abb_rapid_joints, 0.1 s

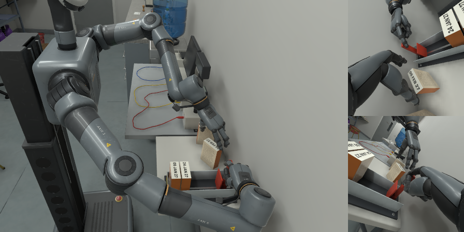R joints 38 62 -37 42 -43 89 76, 583 -386 109, 9 41 -91, 20 88 42, 0, tips 35 78 94, 30 110 120, 6 40 65, -13 38 60. L joints 109 21 -106 91 65 -36 46, 570 -200 150, 28 14 -95, -46 89 0, 96, tips 17 13 122, 29 -105 124, 6 -107 125, -13 -40 67. Torso joints 697. Camera 267 -865 747, 17 80 -58, 98 -16 6
T_ROB_R: MoveAbsJ [38.4,61.8,-36.8,41.7,-43.1,89.5,76.0], vmax, fine, tool0;
T_ROB_R: g_MoveTo 0.0;
T_ROB_R: Set_thumb [35.2,77.6,94.3];
T_ROB_R: Set_index [29.5,110.0,120.4];
T_ROB_R: Set_middle [5.6,40.3,64.5];
T_ROB_R: Set_ring [-13.0,37.6,59.7];
T_ROB_L: MoveAbsJ [109.1,20.9,-105.6,91.2,64.8,-35.9,46.0], vmax, fine, tool0;
T_ROB_L: g_MoveTo 96.0;
T_ROB_L: Set_thumb [16.7,12.7,121.9];
T_ROB_L: Set_index [28.9,-104.8,123.9];
T_ROB_L: Set_middle [5.6,-107.4,124.9];
T_ROB_L: Set_ring [-13.1,-40.1,66.7];
Set_torso [697.3];

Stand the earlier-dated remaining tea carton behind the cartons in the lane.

T_ROB_R: MoveAbsJ [38.2,61.7,-36.7,41.8,-43.0,89.1,76.1], vmax, fine, tool0;
T_ROB_R: Set_thumb [35.3,77.6,94.3];
T_ROB_R: Set_index [29.4,109.8,120.9];
T_ROB_R: Set_middle [5.6,39.8,64.9];
T_ROB_R: Set_ring [-12.8,37.2,60.0];
T_ROB_L: MoveAbsJ [108.7,20.7,-106.5,90.7,62.6,-36.8,47.8], vmax, fine, tool0;
T_ROB_L: Set_thumb [17.0,12.2,121.8];
T_ROB_L: Set_index [28.6,-105.5,124.0];
T_ROB_L: Set_middle [5.6,-107.4,125.1];
T_ROB_L: Set_ring [-13.2,-40.1,66.8];
Set_torso [698.2];
